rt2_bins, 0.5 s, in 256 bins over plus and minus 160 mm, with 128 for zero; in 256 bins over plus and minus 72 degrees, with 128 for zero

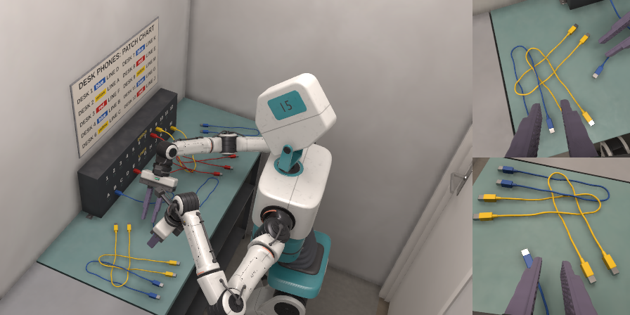R 508 166 71, -1 59 -81, 100 0 0, 28. L 399 348 206, 40 -8 -91, -21 -98 -1, 28. Camera -20 1265 1472, 16 -73 -66, -94 -31 12

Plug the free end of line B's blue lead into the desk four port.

0 106 137 122 126 128 162 199 128 128 128 128 128 128 199
